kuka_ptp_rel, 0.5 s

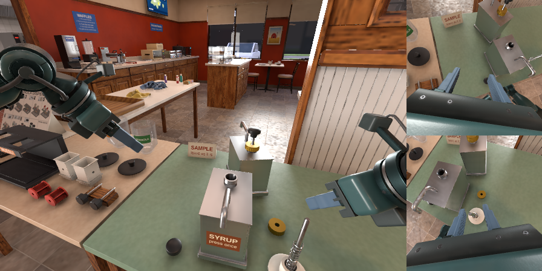R joints 68 50 -40 136 -106 99 45, 403 -152 245, 52 27 -81, 47 -88 1, 39. L joints 101 73 -72 116 -79 78 10, 452 258 299, 47 -36 -81, -60 -80 0, 64. Torso joints 278. Base. Head 11 26. Camera 119 18 497, 88 17 -44, 19 -98 0

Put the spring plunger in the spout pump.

R: PTP_REL {A1 -0.24, A2 -2.90, A3 -3.14, A4 -0.89, A5 -1.01, A6 1.13, A7 1.22}
R: GRIP(35.6)
L: PTP_REL {A1 2.01, A2 13.71, A3 3.89, A4 6.44, A5 -1.65, A6 5.25, A7 9.46}
